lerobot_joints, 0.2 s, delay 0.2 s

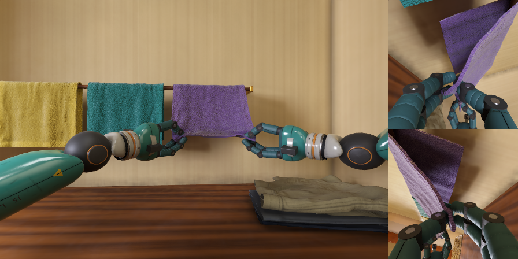R joints 85 77 -79 93 -103 -28 -10, 689 -201 969, 75 66 7, 27 -21 -94, 0, tips 0 -8 146, 12 5 147, -12 5 147. L joints 62 31 -26 94 -141 16 -14, 689 -2 976, 74 -67 8, -27 -18 95, 0, tips 0 7 146, 12 -5 147, -12 -5 148. Torso joints 396. Base. Head -4 0. Camera 187 -6 995, 100 -7 0, -7 -100 0
{"right_j1.pos": 84.8, "right_j2.pos": 77.2, "right_j3.pos": -79.2, "right_j4.pos": 93.1, "right_j5.pos": -102.7, "right_j6.pos": -27.7, "right_j7.pos": -10.2, "right_grip.pos": 0, "right_thumb_x.pos": 0.0, "right_thumb_y.pos": -7.8, "right_thumb_z.pos": 146.3, "right_index_x.pos": 11.5, "right_index_y.pos": 4.9, "right_index_z.pos": 146.8, "right_middle_x.pos": -11.5, "right_middle_y.pos": 4.9, "right_middle_z.pos": 147.2, "left_j1.pos": 61.7, "left_j2.pos": 31.0, "left_j3.pos": -25.7, "left_j4.pos": 93.8, "left_j5.pos": -141.0, "left_j6.pos": 16.3, "left_j7.pos": -13.6, "left_grip.pos": 0, "left_thumb_x.pos": 0.0, "left_thumb_y.pos": 6.7, "left_thumb_z.pos": 146.3, "left_index_x.pos": 11.5, "left_index_y.pos": -4.7, "left_index_z.pos": 147.2, "left_middle_x.pos": -11.5, "left_middle_y.pos": -5.2, "left_middle_z.pos": 147.9, "t1.pos": 396.2, "forward.pos": 0.0, "left.pos": 0.0, "turn_left.pos": 0.0, "pan.pos": -4.1, "tilt.pos": -0.1}

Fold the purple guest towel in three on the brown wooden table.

{"right_j1.pos": 84.8, "right_j2.pos": 77.2, "right_j3.pos": -79.2, "right_j4.pos": 93.1, "right_j5.pos": -102.7, "right_j6.pos": -27.7, "right_j7.pos": -10.2, "right_grip.pos": 0, "right_thumb_x.pos": 0.0, "right_thumb_y.pos": 19.1, "right_thumb_z.pos": 130.3, "right_index_x.pos": 11.5, "right_index_y.pos": -15.1, "right_index_z.pos": 135.9, "right_middle_x.pos": -11.5, "right_middle_y.pos": -15.7, "right_middle_z.pos": 135.5, "left_j1.pos": 61.7, "left_j2.pos": 31.0, "left_j3.pos": -25.7, "left_j4.pos": 93.9, "left_j5.pos": -141.0, "left_j6.pos": 16.3, "left_j7.pos": -13.6, "left_grip.pos": 0, "left_thumb_x.pos": 0.0, "left_thumb_y.pos": -21.1, "left_thumb_z.pos": 129.0, "left_index_x.pos": 11.5, "left_index_y.pos": 17.3, "left_index_z.pos": 134.8, "left_middle_x.pos": -11.5, "left_middle_y.pos": 18.7, "left_middle_z.pos": 134.6, "t1.pos": 396.2, "forward.pos": 0.0, "left.pos": 0.0, "turn_left.pos": 0.0, "pan.pos": -4.2, "tilt.pos": 0.1}
